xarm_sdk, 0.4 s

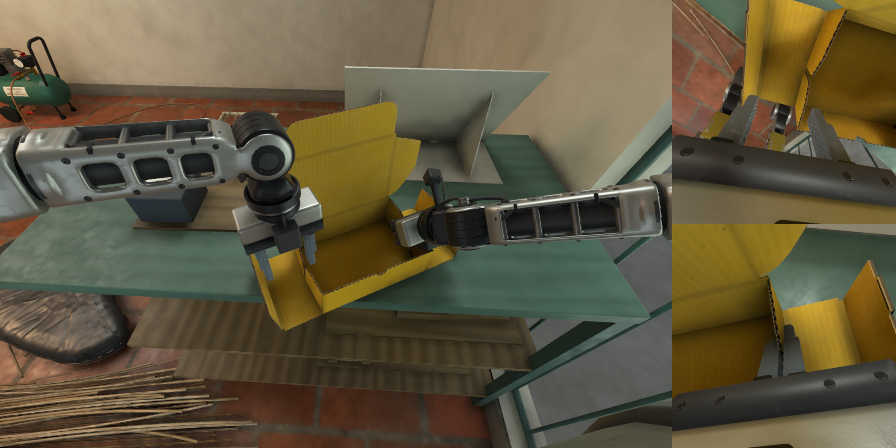R 502 -233 850, 69 17 -70, 23 -97 -1, 2. L 390 2 934, -8 -2 -100, 23 -97 0, 60. Base. Head -12 49. Camera 116 -15 1330, 65 -14 -75, -21 -98 0
right.set_servo_cartesian([502.0, -233.2, 850.4, -179.1, -45.3, 12.6])
right.set_gripper_position(17)
left.set_servo_cartesian([390.3, 2.4, 934.4, 179.9, 4.6, 13.0])
left.set_gripper_position(461)
base.move(0.0, 0.0, 0.0)
head.move(-11.9, 48.7)

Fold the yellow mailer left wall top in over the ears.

right.set_servo_cartesian([501.3, -233.7, 843.8, -179.1, -47.0, 12.5])
right.set_gripper_position(0)
left.set_servo_cartesian([412.5, 59.7, 920.7, 180.0, -9.1, 13.0])
